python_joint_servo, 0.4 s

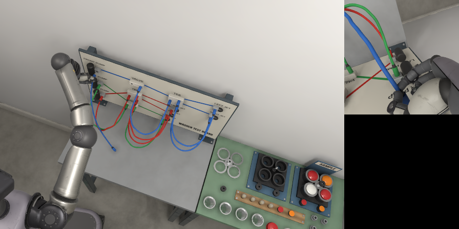R joints 116 15 73 52 -88 -94 -65, 622 -146 327, 28 -80 -52, 10 57 -82, 0, tips 14 31 91, 15 47 92, 5 38 53, -8 36 47. Torso joints 844. Base. Camera -23 -455 1443, 45 -3 -89, 15 -98 11
arm.servo_j([2.024, 0.254, 1.269, 0.909, -1.542, -1.633, -1.137])
arm.gripper.move(0.000)
arm.move_thumb(0.014, 0.031, 0.091)
arm.move_index(0.015, 0.047, 0.092)
arm.move_middle(0.005, 0.038, 0.053)
arm.move_ring(-0.008, 0.036, 0.047)
torso.move(0.844)
base.move(0.000, 0.000, 0.000)

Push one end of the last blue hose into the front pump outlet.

arm.servo_j([2.027, 0.285, 1.258, 0.952, -1.564, -1.583, -1.162])
arm.move_thumb(0.016, 0.038, 0.088)
arm.move_index(0.017, 0.039, 0.088)
arm.move_ring(-0.008, 0.035, 0.048)
